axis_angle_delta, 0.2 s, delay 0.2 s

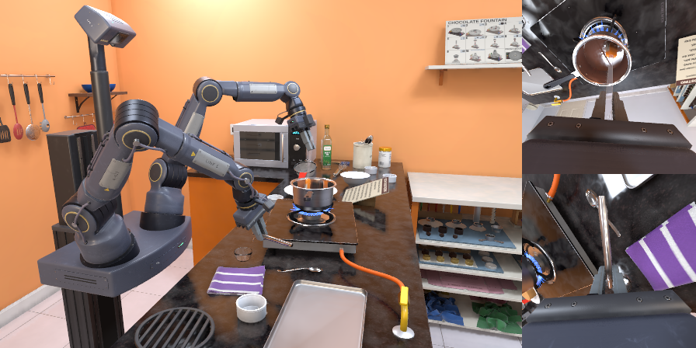R 477 34 974, 16 39 -91, -35 -84 -42, 12. L 556 405 1185, 41 -17 -90, 37 93 0, 11. Base. Camera 814 -1003 1430, -30 92 -24, 95 30 -1

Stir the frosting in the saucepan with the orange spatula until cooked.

right position: 0.0 0.0 0.0; rotation: 0.45 -0.88 -0.16 0.1; gripper: 0.0
left position: -0.2 -5.8 0.0; rotation: 0.01 1.00 -0.06 0.4; gripper: 0.0
base: 0.0 0.0 0.0
